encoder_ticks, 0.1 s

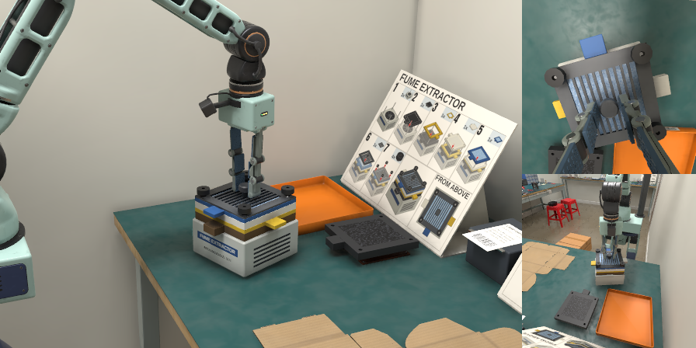R joints 0 27 6 97 -3 55 -14, 532 42 156, 1 0 -100, -37 93 0, 31. Torso joints 327. Base. Camera -48 -1366 806, 37 85 -38, 92 -39 1
2044,2358,2113,3157,2012,2674,1886,31,327,0,0,2048

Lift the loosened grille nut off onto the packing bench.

2044,2358,2113,3157,2013,2674,1886,12,327,0,0,2048
